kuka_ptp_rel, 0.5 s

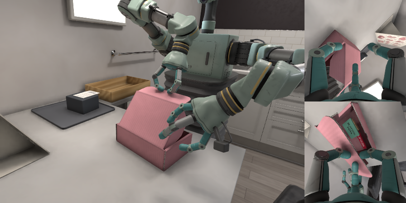R joints 119 3 -106 109 -114 89 143, 450 49 194, 36 -3 -93, -39 90 -19, 24, tips 0 -20 133, 17 10 133, -18 10 132. L joints 93 47 -100 79 -64 62 -11, 608 178 144, 17 -70 -69, 95 -6 30, 72, tips 0 43 145, 38 -22 145, -38 -22 145. Torso joints 328. Base. Camera 978 379 381, -76 -56 -34, -61 79 5

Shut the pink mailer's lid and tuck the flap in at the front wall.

R: PTP_REL {A1 0.02, A2 -0.05, A3 0.02, A4 0.02, A5 0.00, A6 0.03, A7 0.05}
R: GRIP(23.6)
R: SET_thumb({thumb_x 0.0, thumb_y -1.1, thumb_z -0.1})
L: PTP_REL {A1 -2.94, A2 -15.00, A3 1.10, A4 -16.36, A5 1.62, A6 12.17, A7 -13.56}
L: GRIP(82.2)
L: SET_thumb({thumb_x 0.0, thumb_y 5.9, thumb_z 0.8})
L: SET_index({index_x 5.7, index_y -3.5, index_z 1.4})
L: SET_middle({middle_x -5.6, middle_y -3.0, middle_z 1.3})
